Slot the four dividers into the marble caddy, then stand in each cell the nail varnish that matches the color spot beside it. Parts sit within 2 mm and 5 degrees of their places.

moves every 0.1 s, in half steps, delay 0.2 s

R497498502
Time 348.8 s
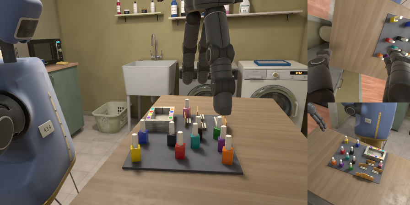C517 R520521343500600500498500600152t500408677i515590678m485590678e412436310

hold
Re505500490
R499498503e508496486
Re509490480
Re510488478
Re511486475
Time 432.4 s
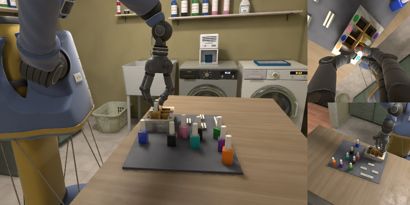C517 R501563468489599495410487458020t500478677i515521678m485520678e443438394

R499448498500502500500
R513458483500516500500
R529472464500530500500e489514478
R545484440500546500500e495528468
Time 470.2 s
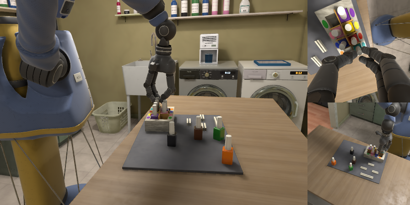C517 R503563476488599508417486554005t500486676i515516678m485511677e441436394

R497502502t500496500i500504500m500505500
R497500502
R497484502t500497500i500501500m500504500
R498468501m500503501
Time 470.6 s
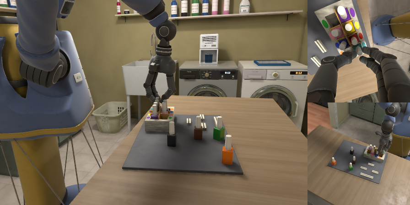C517 R503564476488599508417485554012t500482676i515519678m485514677e442437394

R498454504t500498500m500503501
R500450500500502500500
R506458487500504500500t500499501m500502501
R515472470500506500500
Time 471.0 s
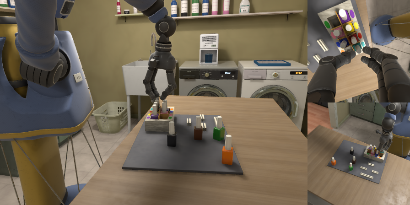C517 R503557476488599508417486554016t500480676i515520678m485518677e437434394

R528482446500512500500
R539488425498516501500
R546490414498518501500e487520471
R547492408497520499500
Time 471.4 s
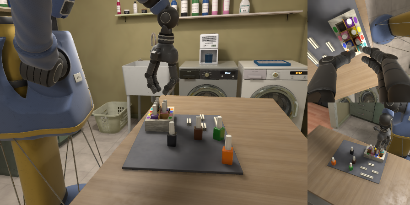C517 R508552467488599509421485559018t500479677i515520678m485519678e433435391

R548494406497520499500
R548494406497522499500
R548496406497522499500
R548498406497520499500
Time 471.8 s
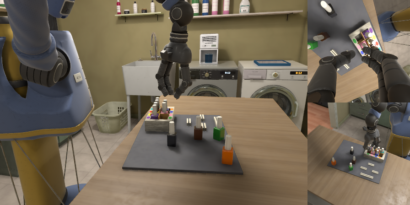C517 R518551447489599511430485570018t500479677i515520678m485519678e430439386

R548500406497520499500
R549500407496520498500e512520488
R548500406496520498500
R548502406497520499500
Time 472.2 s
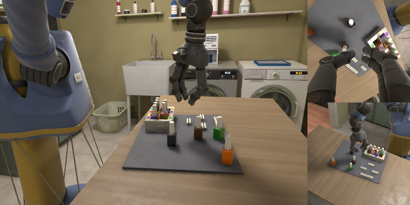C517 R528551427491599512441484580018t500479677i515520678m485519678e431441384

R549504407497520499500
R549506407497522499500
R547508411497520499500
R543510416497518499500
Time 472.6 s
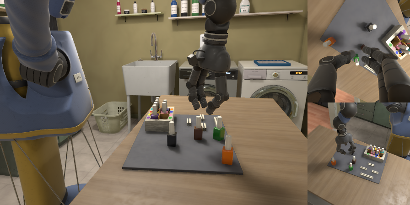C517 R539552406492599513454485587018t500479677i515520678m485519678e436444384

R534514433496514498500
R524516451496512498500
R513516471
R505514490499502498500
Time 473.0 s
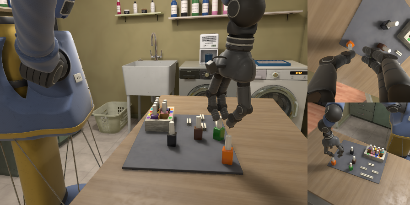C517 R547555390494599513465485592018t500479677i515520678m485519678e441447384

R500508500
hold
hold
hold
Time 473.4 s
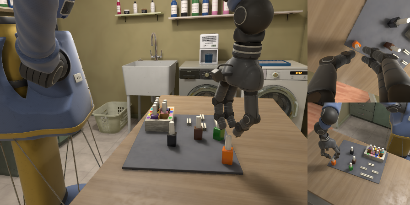C517 R549558387495599513467486593018t500479677i515520678m485519678e442449383

R499504503t500498500i500502500m500502500
R499514503499500498500
R497524502m500502500
R497526502
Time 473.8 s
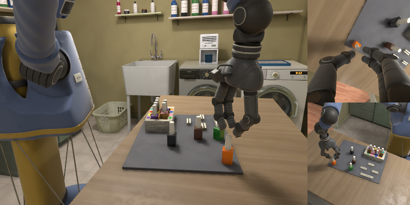C517 R549559387495599513467486593019t500478677i515520678m485520678e442450383

R498522504
R499514503
hold
hold
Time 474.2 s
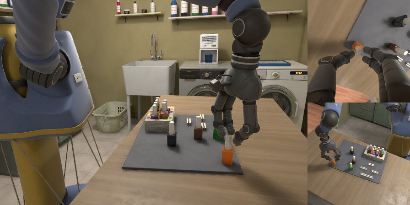C517 R549565387495599513466487593022t500477677i515521678m485521678e442452381

R497496502
R497498502
hold
hold
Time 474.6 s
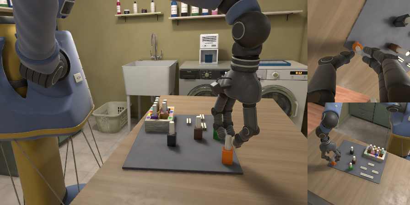C517 R549565387495599513466487593022t500477677i515521678m485521678e442452381

Rt500506500i500495500m500495500
hold
Rt500506500i500495500m500495500
Rt500504500i500495500m500495500
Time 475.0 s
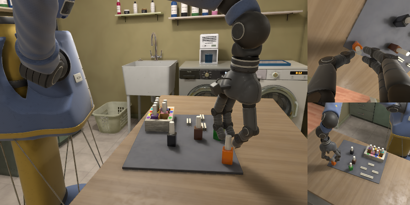C517 R549565387495599513466487593015t500481677i515518678m485518678e442452381

Rt500503498i500498499m500498499
Rt500506497i500496498m500496498
Rt500506497i500496498
R499494503
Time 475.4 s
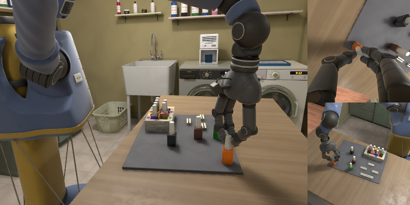C517 R549565387495599513466487593008t500485676i515516678m485514677e442452381

R498486504t500504499
R498478504
R493460511
R486440527
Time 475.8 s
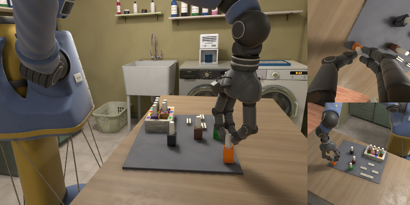C517 R549564387496599513466487593006t500486676i515516678m485512676e442451381

R477428551500498500500e482476509
R470432574
R463444590500496500500
R460454597
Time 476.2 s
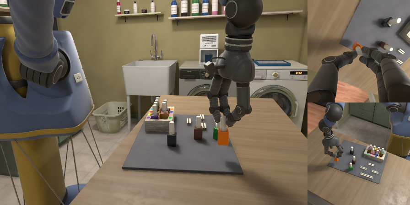C517 R545551397496599512466487593006t500486676i515516678m485512676e437446383

R457464599501496502500
R457470603
R456476606503496501500
R456480606503496501500
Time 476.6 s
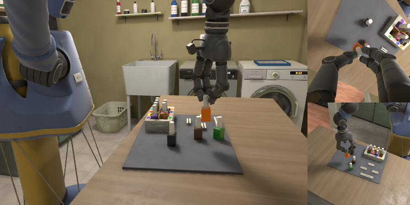C517 R537543417496599512463487592006t500486676i515516678m485512676e431441384

R455482604501496502500
R456486606501496502500e502498503
R456490609503496501500
R455494607503496501500
